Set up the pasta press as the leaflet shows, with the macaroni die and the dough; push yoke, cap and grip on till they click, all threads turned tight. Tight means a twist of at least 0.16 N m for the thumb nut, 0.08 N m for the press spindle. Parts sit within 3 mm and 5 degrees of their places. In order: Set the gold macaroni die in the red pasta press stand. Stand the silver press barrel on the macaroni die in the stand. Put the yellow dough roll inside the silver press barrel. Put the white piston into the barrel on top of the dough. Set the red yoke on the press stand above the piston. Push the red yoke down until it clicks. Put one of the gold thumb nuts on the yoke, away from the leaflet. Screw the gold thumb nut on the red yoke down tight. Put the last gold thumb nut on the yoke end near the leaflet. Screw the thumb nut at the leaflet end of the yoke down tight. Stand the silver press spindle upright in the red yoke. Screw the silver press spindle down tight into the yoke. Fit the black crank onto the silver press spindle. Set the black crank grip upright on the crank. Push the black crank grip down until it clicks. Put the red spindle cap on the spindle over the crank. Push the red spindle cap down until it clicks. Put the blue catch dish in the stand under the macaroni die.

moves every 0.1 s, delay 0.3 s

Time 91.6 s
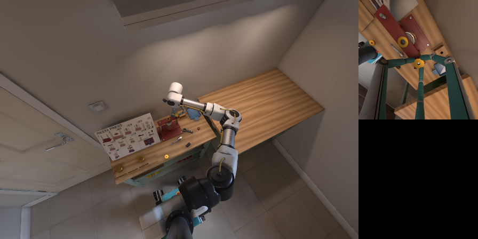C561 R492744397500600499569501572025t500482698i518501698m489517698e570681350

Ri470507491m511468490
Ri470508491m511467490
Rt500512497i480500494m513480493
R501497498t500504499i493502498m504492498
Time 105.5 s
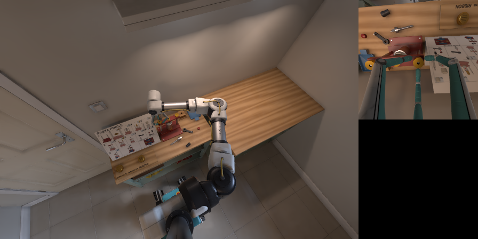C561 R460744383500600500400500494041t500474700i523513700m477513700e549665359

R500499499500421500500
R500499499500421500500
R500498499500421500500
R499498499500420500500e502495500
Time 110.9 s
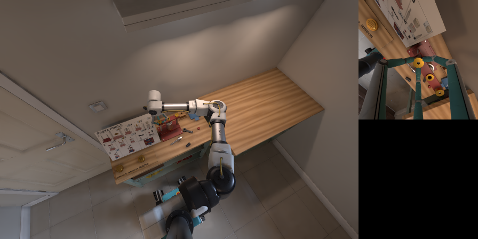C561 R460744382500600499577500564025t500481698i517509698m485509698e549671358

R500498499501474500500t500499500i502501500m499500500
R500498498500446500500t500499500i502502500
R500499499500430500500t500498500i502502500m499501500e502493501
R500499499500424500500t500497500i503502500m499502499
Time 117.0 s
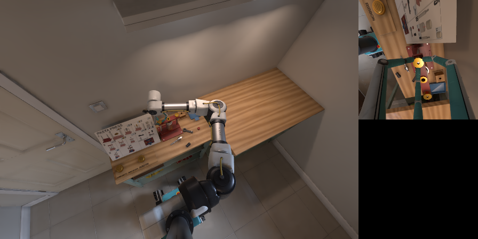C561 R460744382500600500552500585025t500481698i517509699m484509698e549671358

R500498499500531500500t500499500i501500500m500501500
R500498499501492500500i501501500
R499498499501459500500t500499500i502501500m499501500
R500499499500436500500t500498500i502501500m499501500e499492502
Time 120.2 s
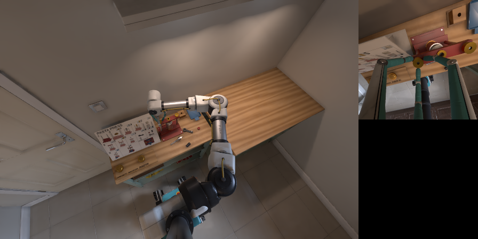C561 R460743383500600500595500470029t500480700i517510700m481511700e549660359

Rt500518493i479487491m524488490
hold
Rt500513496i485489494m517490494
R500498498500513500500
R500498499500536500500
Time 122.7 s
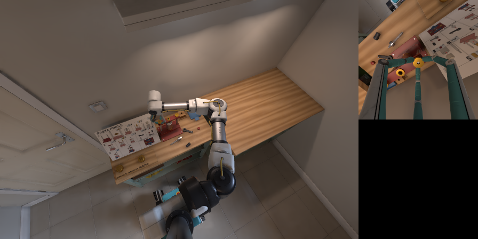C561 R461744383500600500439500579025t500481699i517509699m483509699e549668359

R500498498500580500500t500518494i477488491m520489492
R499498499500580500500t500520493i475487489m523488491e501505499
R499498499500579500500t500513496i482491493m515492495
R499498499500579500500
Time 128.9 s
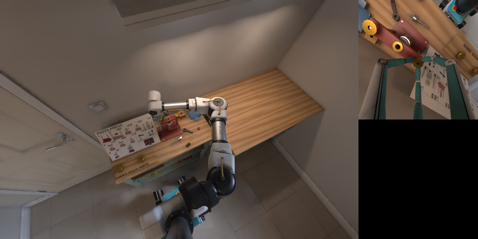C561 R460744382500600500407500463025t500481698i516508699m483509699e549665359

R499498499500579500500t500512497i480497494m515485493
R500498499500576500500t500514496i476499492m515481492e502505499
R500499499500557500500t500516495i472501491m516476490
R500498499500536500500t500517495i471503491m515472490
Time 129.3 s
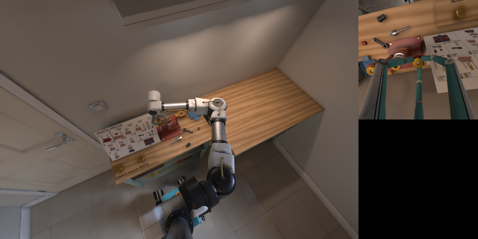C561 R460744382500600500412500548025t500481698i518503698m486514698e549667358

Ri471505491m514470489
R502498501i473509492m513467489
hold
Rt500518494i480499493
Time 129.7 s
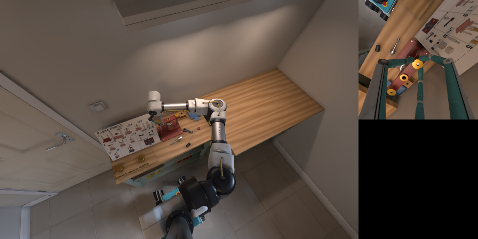C561 R460744382500600500446500584022t500482698i514503698m487516698e549668359

hold
hold
R504499499500521499500
R504499499500542499500e500502500
R504499499500559499500e499503500
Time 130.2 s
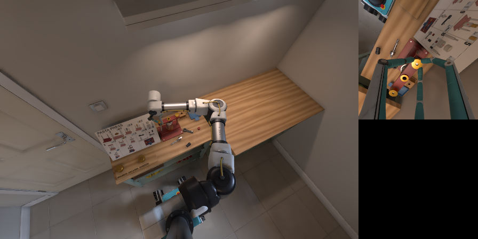C561 R460744382499600500448500585023t500481698i511509698m487515698e550668359

R504499499500562499500e499503500
R504499499500549499500t500518493i478504493
R505499498500531499500t501518493i478507494m506465490
R506498496500515499500i485498495m504467492
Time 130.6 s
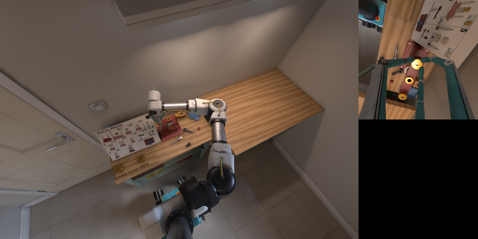C561 R460744382499600500488500599022t500481698i514504698m493518697e550669358

Rt501519493i486495495m502468492
hold
Ri485495494m497470494
hold
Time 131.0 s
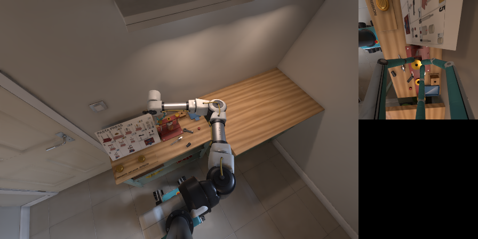C561 R460744383499600500522500598019t500481698i508510697m498516696e551669358

Rt501519494i485494494m496471495
R505498495500512499500
R505499495500532499500t501519493i485493493
R505499495499550499500
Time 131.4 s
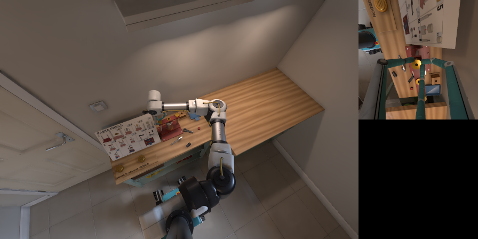C561 R460744383499600500523500597019t500481698i509509697m500515695e551669358

R505499495499561499500t501520493i484493493m493472496e500505499
R505498495499555499500t501518494i482495493m490472497
R505499493499539499500t500516495i481491492m499483497
R505499492499521499500
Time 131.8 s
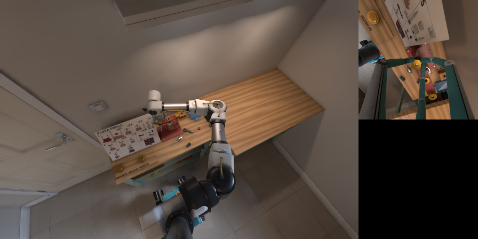C561 R460744383499600500562500578018t500482697i512505697m506514693e550671357

Rt500518495i479492492m500483497
hold
R503499492500501499500t500519494i477494491m498484498
hold
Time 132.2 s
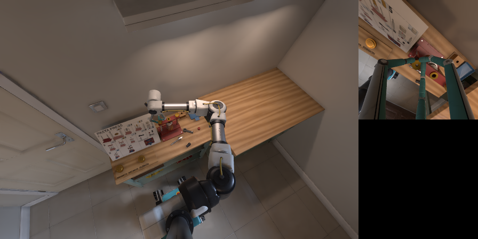C561 R460744383499600500585501553016t500483697i512501696m509511691e550671357

hold
hold
Rt500514496i482496494m501493499
Rt500505499i494499498m499496500
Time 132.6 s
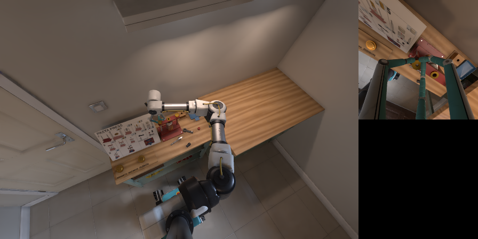C561 R460744383499600501586500551016t500484698i512501697m510511692e550671357

Rt500499500i501500500m499500500
R503499493t500498500m498500500
Ri499501499m496500500
Rt500499500i498501499m495500501
R501500496t500495500i502505500m487502503
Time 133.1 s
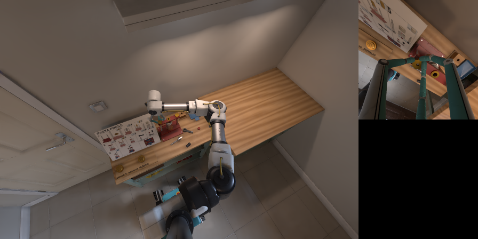C561 R460744383499600501586500551023t500481698i517502698m511513691e550671357

Rt500490500i505509500m474508506
Rt500490501i506511501m464502508
Rt500496501i504507501m463501507
R500501498500496500500t500502501i502502501m484496503
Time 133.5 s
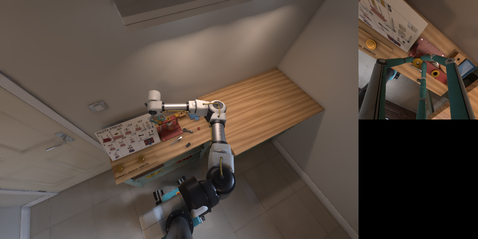C561 R460744383500600500586500551030t500475698i519507698m502517693e549671358

R499500498500477500500i500500501m501497501
R500499498500456500500m508497500
R500499498500440500500t500501500e500494501
R499499499500433500500
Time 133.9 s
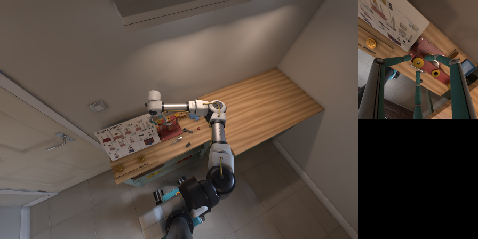C561 R460744382500600500582500557046t500472699i524514699m471515700e549671358

R499499499500430500500m501499500
R499499499500429500500
R500498499500429500500e501494501
R500498498500429500500
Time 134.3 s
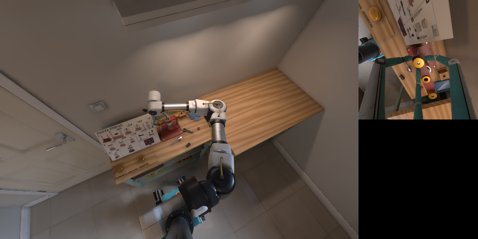C561 R460745382500600500526500596041t500473700i523513700m477514700e549670358

R500498498500429500500
R500499498500428500500e501493501
R499499499500428500500
R499499499501428500500
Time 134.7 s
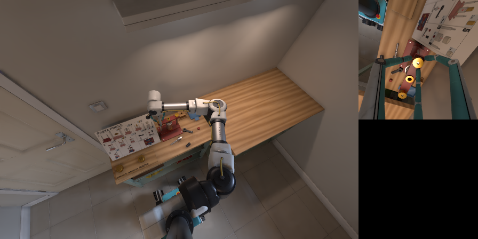C561 R460744382500600500450500586041t500473700i523513700m477513700e549668358

R499499499501429500500
R500499498500429500500e500493501
R500498499500429500500
R500498499500432500500t500503500i498498500m503498500
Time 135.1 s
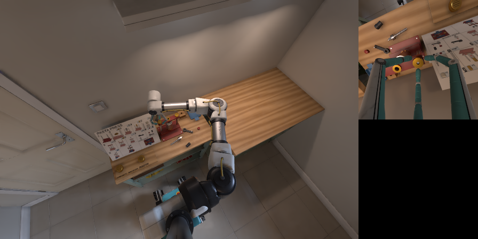C561 R460744382500600500401500514041t500473700i523513700m477513700e549666359

R499499498500449500500t500508500i493496500m508496500
R500499498500468500500t500508500m506497500
Rt500506499i492496498m508496498
Rt500512496i485491494m515491494
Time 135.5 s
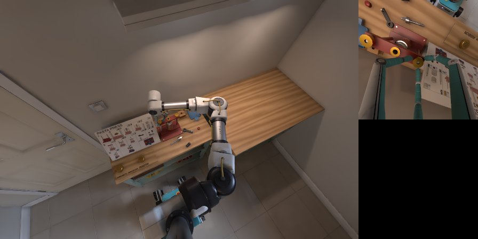C561 R460744382500600500412500453034t500477700i521512700m480512700e549664359

Rt500519493i477486490m525486489
Rt500519493i477486490m526486489
hold
hold
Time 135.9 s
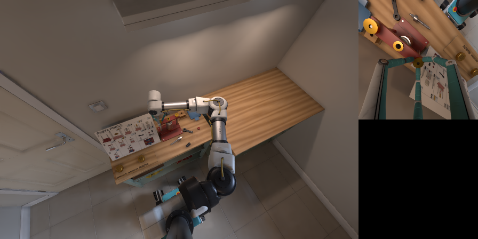C561 R460744382500600500419500442025t500481699i516509699m483509699e549664359

R499498498501521500500
R499498498501543500500
R499498498500560500500e499502500
R499498498500566500500i475490490m523483489
R499498498500568500500i473495490m520480489
R499498498500569500500i472500491m516475490
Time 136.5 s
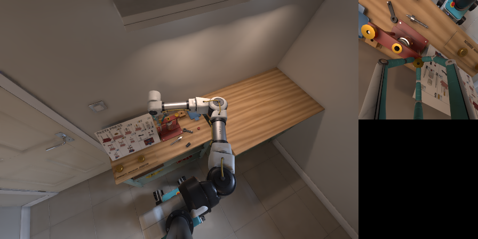C561 R460744382500600500406500465024t500482698i517506698m486512699e549665359

R498498498500570500500i471505492m512471491e501505499
R499497501500570500500i475511493m511467490
R500497503500570500500t500516494i478517495m508464490
R502497504500571499500
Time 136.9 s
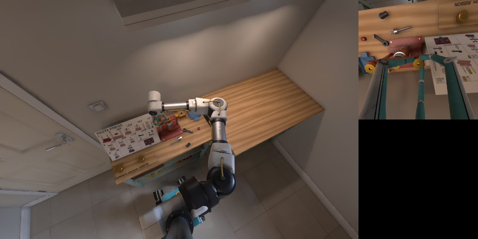C561 R460745381500600500412500547022t500483698i513495696m492519698e549667359

R505497504501571499500t500516495i484513497e503504499
R507497504501568499500e504503499
R508497504501551499500t500516495i483498494m510476493e502500500
R509497503500532499500
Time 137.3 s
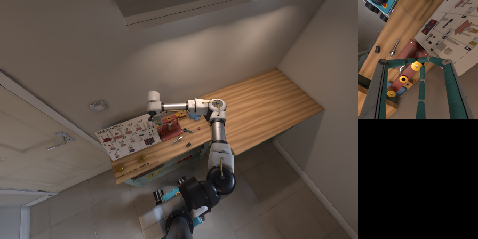C561 R460745381500600499460501592014t500486696i508497695m500517695e550669359

R510497501500516499500
Rt500517495i481498494m500480497
Rt500516496i482497494m500481497
R509498500501501499500t500514496i484499495m498482498
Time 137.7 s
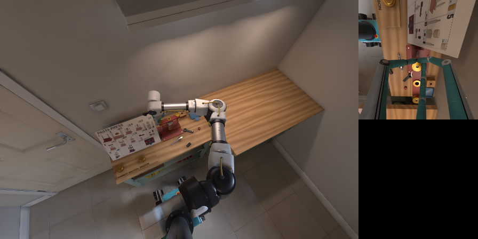C561 R460744382499600499512501599013t500488697i508497695m509514693e551669359

Rt500511496i488501496m494484499
Rt500508498i492504498m489487501
R508498499501511499500t500504499i497506500m484490503
R508499499500531499500t500503500i498507501m482491504
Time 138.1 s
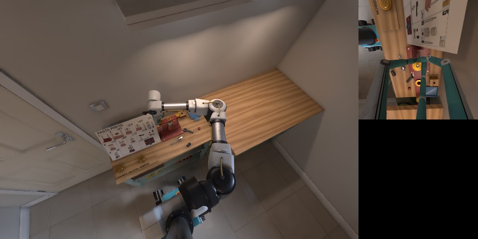C561 R461744382499600499516501599014t500487698i509497696m510513694e551669358

R508499499500549499500t500502500i499508501m480492505
R508499499500561499500i499508501m479493506
R507500498500556498500t500502500i499508501m479493506e500504499
R505501497499539499500i496502499m479495506
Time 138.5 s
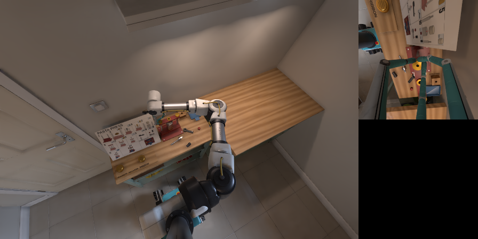C561 R460744382499600500534501594016t500485699i511498697m510513693e551670358

R504503496499522499500t500508497i490497497m483497505
Rt500510496i486495495m497501502
Rt500506498i488496496m496502502
Rt500506499i491502499m494497503
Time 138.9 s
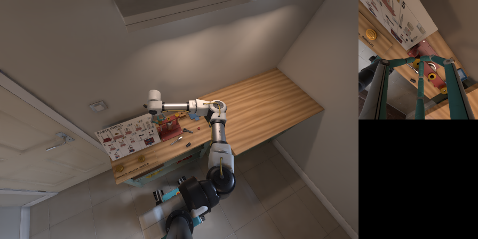C561 R460743383499600500578501563014t500482700i516502699m502506694e550671358

Rt500505499m494496502
Rm494497502
Ri492501498
Rt500501499i496504499m491502503
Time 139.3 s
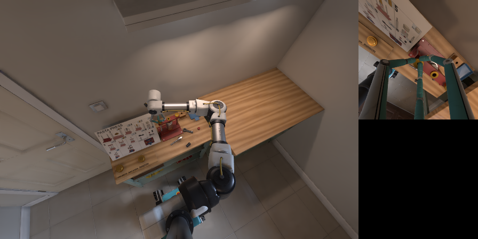C561 R460743383499600500581501558011t500485699i514501698m501506694e550671358

R504504497t500493500i504508500m483506504
Rt500489501i509511502m478509505
Rt500489501i509512502m477510505
Rm476511506
Rt500498500i502502500m475512507
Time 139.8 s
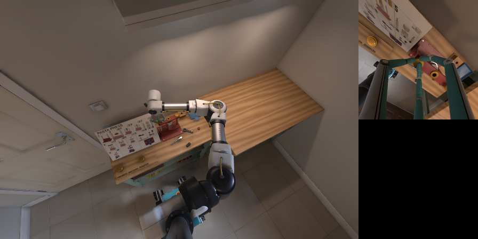C561 R460743383499600500581501558015t500481698i517505698m496505694e550671358

Rm475512507
R502505497500495499500i499500500m476512507
R502506497500475499500m476512506
R503507497500451499500m476512506
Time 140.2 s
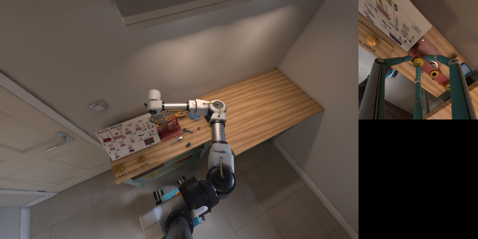C561 R460743383499600500582501558036t500473699i524514700m485509695e549671359

R503506498500433499500m488507503e503497500
R500499499500424500500m510495498e501493501
R499498498500422500500m515493497
R499498498500421500500
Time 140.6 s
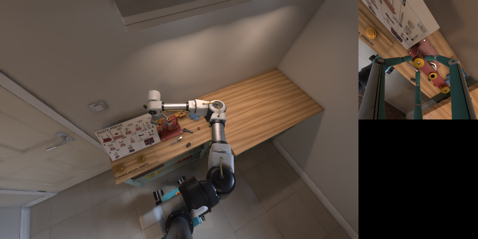C561 R461744382500600500560500580053t500473699i523514699m461521702e549671358

R499499499500420500500m505498499e501493501
R500499499500420500500m502499500
R500499499500420500500
R499498499500421500500e500492501
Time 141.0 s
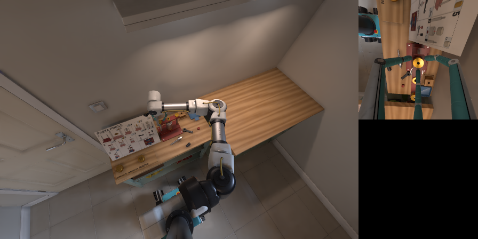C561 R460744382500600500477500597043t500473699i523514699m475514699e549668358

R499498498500420500500
R499499498500420500500
R500499498500420500500
R500499499500424500500t500502500i498498500m502499500e502496500
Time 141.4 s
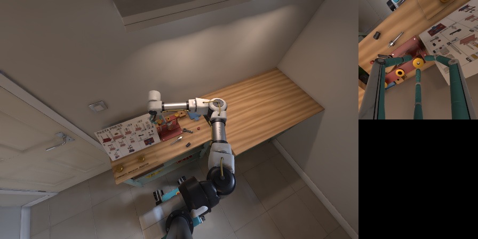C561 R460744382500600500410500544042t500473699i523514699m477514699e549666359

R500499499501443500500t500508500i493495500m507496500
R499499499501465500500t500511500i490494500m510494500
R499499498t500501500i497499500m502499500
Rt500506498i491495497m508495497
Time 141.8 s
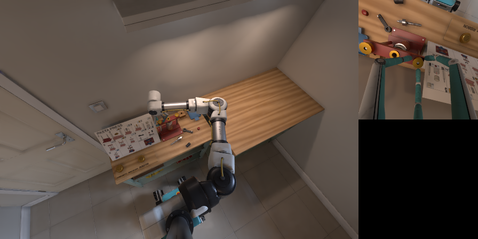C561 R460744382500600500408500460039t500474699i522513699m478513699e549665359

Rt500513495i483489493m517491493
Rt500518494i479487491m522488491
hold
hold
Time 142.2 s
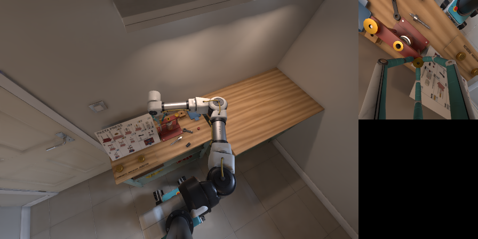C561 R460744382500600500419500442027t500479699i516510699m483509699e549664359

R499498498500521500500i480487491
R499498498500543500500
R499498498500560500500m520489492e499503500
R500498499500566500500i478491492m519486492
R500498499500568500500i476495492m517482492
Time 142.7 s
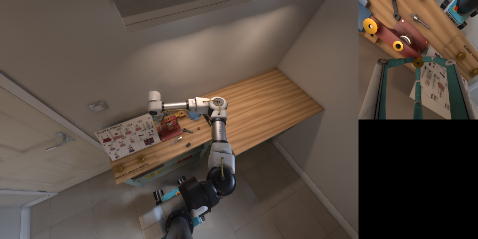C561 R460745382500600500413500451025t500480698i517508699m484510699e549665359

R499498499500569500500t500517494i472498491m516477491e502504499
R499498498500570500500t500518494i471503491m512472491
R499497501500570500500i474509492m510468490
R500497502500571500500i476515494m508464490e502505499
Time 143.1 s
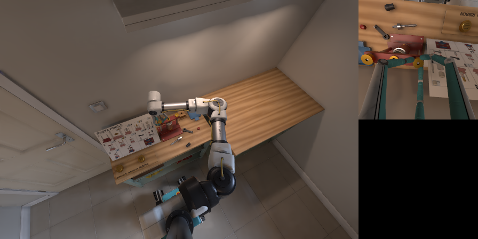C561 R460745382500600500402500520025t500481698i518499698m491517698e549666359

R502497503501571500500t500518494i479513495
R506497504501571499500i483513497
R507497504501567499500e503503499
R508497504500551499500t500516495i483498494m509476493e501500500
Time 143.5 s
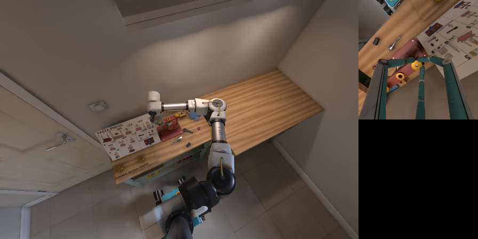C561 R460745381500600499444500583016t500485697i509497695m495518697e550668359

R508497503500532499500
R508496502501516499500t500516496i482501495m504477495
Rm501479496
R507497501501503499500t500516496i484504496m497481498
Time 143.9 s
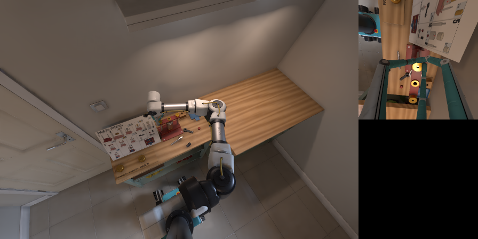C561 R461745382500600499506501600015t500487696i506492694m509516693e551669359

Rt500512497i489507498m492483500
Rt500509498i493509500m488486502
Rt500506499i495510501m485488503
R507499500500511499500t500505499i498511501m483490504
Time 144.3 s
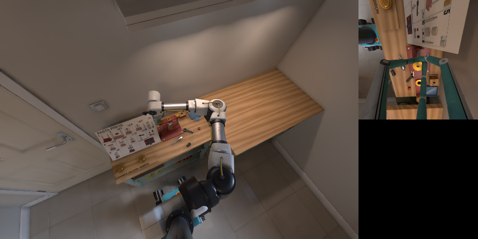C561 R461745382500600500516501599016t500487698i507491695m511514693e551669359

R507499500500531499500t500504500i499510502m481492505
R507499499500550499500t500503499i499508501m481493505
R507500499500561499500t500503499i498507501m480494506
R507501498500555499500i497508501m480493506e501505499
